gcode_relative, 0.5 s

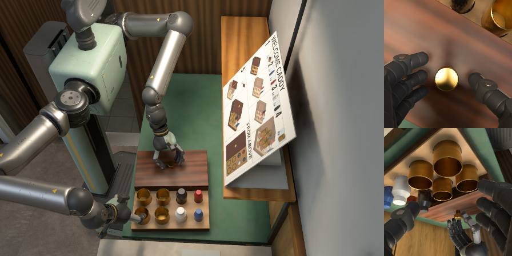R 325 -455 972, 21 51 -83, -93 37 -1, 68, tips 0 -44 145, 23 42 147, 0 42 147, -23 42 147. L 397 -202 910, 27 -31 -91, -78 -62 -3, 49, tips 0 34 145, 23 -31 147, 0 -33 146, -23 -31 146. Base. Camera 632 -901 2065, -13 61 -78, 98 20 0

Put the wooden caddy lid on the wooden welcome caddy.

T1 G91 G1 X-5.4 Y-7.2 Z20.8 A0.0 B0.0 C0.0 S107.9
T1 M100 (thumb) 0.0 -17.7 0.2
T1 M100 (index) 0.0 17.8 0.2
T1 M100 (middle) 0.0 17.2 0.2
T1 M100 (ring) 0.0 17.8 0.2
T2 G91 G1 X-0.5 Y3.1 Z40.1 A0.1 B0.3 C1.0 S88.2
T2 M100 (thumb) 0.0 17.7 0.1
T2 M100 (index) 0.0 -17.7 0.1
T2 M100 (middle) 0.0 -17.1 0.1
T2 M100 (ring) 0.0 -17.7 0.1
